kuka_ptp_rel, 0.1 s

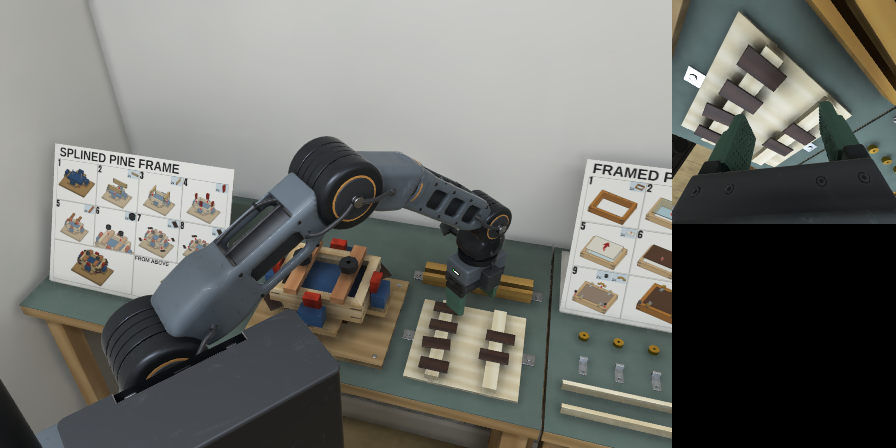R joints 91 55 74 1 51 -91, 56 -561 77, 1 0 -100, 0 -100 0, 70. Torso joints 572. Base. Camera -496 62 882, 68 -41 -61, -55 -84 -4

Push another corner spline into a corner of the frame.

PTP_REL {A1 2.12, A2 -0.40, A3 1.72, A4 0.18, A5 -1.33, A6 6.30}
